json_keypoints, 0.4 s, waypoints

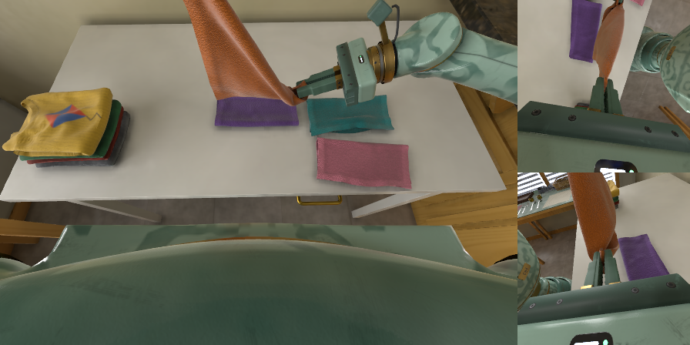R 449 -91 984, -1 91 -41, 100 1 -1, 6. L 451 95 1179, 0 -13 -99, -100 0 0, 3. Base. Head 0 69. Camera 144 0 1292, 36 0 -93, 0 -100 0
{"right": {"points": [450.1, -200.2, 1033.4, 436.1, -90.8, 984.4, 461.7, -90.7, 984.1]}, "left": {"points": [451.1, 111.0, 1298.3, 439.7, 95.1, 1179.4, 462.5, 95.1, 1179.4]}, "base": [0.0, 0.0, 0.000], "head": [0.002, 1.200]}

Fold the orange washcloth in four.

{"right": {"points": [449.4, -192.4, 985.1, 435.8, -74.8, 961.7, 460.5, -74.6, 961.5]}, "left": {"points": [451.3, 111.1, 1298.4, 441.0, 95.3, 1179.4, 461.3, 95.3, 1179.4]}}
